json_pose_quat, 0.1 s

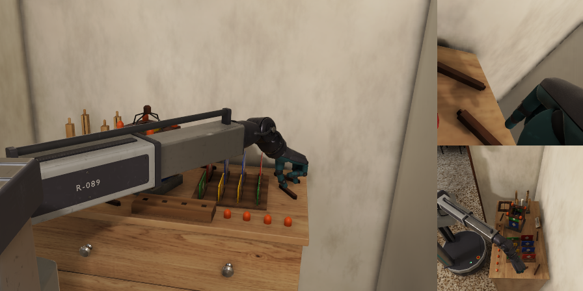R 605 -650 997, 7 -12 -99, 45 -88 13, 9, tips 14 27 122, 15 67 123, 6 36 87, -9 32 78, -18 32 70. Base. Camera -509 -372 1492, 94 -5 -33, -4 -100 3
{"arm": {"position": [0.605, -0.650, 0.997], "rotation": [0.064, 0.971, 0.231, 0.019], "gripper": 0.009, "thumb": [0.014, 0.027, 0.122], "index": [0.015, 0.067, 0.123], "middle": [0.006, 0.036, 0.087], "ring": [-0.009, 0.032, 0.078], "little": [-0.018, 0.032, 0.070]}, "base": [0.000, 0.000, 0.000]}

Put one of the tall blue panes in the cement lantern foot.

{"arm": {"position": [0.605, -0.650, 1.001], "middle": [0.007, 0.035, 0.086], "little": [-0.018, 0.032, 0.071]}}
